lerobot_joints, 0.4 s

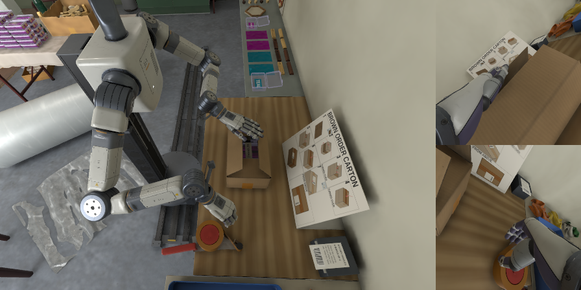R joints -22 48 19 120 32 -75 32, 404 -472 902, -8 -5 -100, 93 -36 -6, 41, tips 15 17 124, 21 72 125, 4 73 125, -12 75 122, -27 77 109. L joints 51 10 -84 106 -1 -73 69, 484 -148 945, 33 -17 -93, -82 42 -38, 29, tips 55 -104 74, 26 -143 97, 5 -153 102, -18 -146 97, -40 -123 85. Torso joints 761. Base. Camera 428 -713 1719, -5 56 -82, 100 2 -5
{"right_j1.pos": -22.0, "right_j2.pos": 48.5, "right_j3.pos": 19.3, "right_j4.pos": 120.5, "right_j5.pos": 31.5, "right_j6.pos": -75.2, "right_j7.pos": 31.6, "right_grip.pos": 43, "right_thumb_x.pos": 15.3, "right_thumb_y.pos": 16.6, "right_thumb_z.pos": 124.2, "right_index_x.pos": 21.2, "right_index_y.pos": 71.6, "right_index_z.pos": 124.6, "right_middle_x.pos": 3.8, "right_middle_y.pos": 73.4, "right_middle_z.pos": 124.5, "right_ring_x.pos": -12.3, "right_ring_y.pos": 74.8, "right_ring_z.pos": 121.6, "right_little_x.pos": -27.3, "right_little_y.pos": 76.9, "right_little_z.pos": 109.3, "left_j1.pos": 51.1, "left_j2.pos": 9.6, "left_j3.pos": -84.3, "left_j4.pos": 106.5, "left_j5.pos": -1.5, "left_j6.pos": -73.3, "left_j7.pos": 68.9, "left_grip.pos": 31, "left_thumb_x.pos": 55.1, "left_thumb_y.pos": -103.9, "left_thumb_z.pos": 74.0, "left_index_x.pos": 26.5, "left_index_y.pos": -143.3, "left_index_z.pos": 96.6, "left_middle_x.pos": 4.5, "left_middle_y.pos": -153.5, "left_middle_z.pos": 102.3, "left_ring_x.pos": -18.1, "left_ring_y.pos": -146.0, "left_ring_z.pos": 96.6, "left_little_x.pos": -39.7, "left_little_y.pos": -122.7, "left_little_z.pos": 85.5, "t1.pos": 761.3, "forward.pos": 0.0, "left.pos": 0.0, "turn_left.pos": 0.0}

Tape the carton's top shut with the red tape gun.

{"right_j1.pos": -31.9, "right_j2.pos": 36.2, "right_j3.pos": 31.3, "right_j4.pos": 123.4, "right_j5.pos": 15.4, "right_j6.pos": -77.8, "right_j7.pos": 46.3, "right_grip.pos": 42, "right_thumb_x.pos": 15.4, "right_thumb_y.pos": 19.2, "right_thumb_z.pos": 125.1, "right_index_x.pos": 21.1, "right_index_y.pos": 74.2, "right_index_z.pos": 125.6, "right_middle_x.pos": 3.8, "right_middle_y.pos": 73.3, "right_middle_z.pos": 125.4, "right_ring_x.pos": -12.3, "right_ring_y.pos": 74.6, "right_ring_z.pos": 121.6, "right_little_x.pos": -27.2, "right_little_y.pos": 76.7, "right_little_z.pos": 109.3, "left_j1.pos": 45.9, "left_j2.pos": 9.6, "left_j3.pos": -88.4, "left_j4.pos": 101.5, "left_j5.pos": -8.9, "left_j6.pos": -69.1, "left_j7.pos": 73.2, "left_grip.pos": 31, "left_thumb_x.pos": 54.3, "left_thumb_y.pos": -104.2, "left_thumb_z.pos": 74.2, "left_index_x.pos": 26.5, "left_index_y.pos": -143.4, "left_index_z.pos": 96.6, "left_middle_x.pos": 4.5, "left_middle_y.pos": -153.4, "left_middle_z.pos": 102.4, "left_ring_x.pos": -17.6, "left_ring_y.pos": -146.5, "left_ring_z.pos": 95.9, "left_little_x.pos": -39.6, "left_little_y.pos": -122.8, "left_little_z.pos": 85.4, "t1.pos": 761.7, "forward.pos": -0.1, "left.pos": 0.1, "turn_left.pos": 0.0}
